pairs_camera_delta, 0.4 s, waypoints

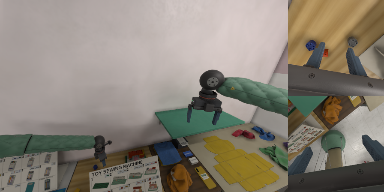R 290 127 488, 0 94 35, 99 6 -16, 110. L -327 525 765, 0 93 36, 64 27 -72, 47. Base. Camera 873, 0 -93 -36

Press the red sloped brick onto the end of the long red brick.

R: position x=+0 y=+0 z=-1 | L: position x=-75 y=+33 z=-17 rotation rx=+0.0 ry=-6.2 rz=-2.3 | base forward=+0 left=+0 turn_left=+0.0
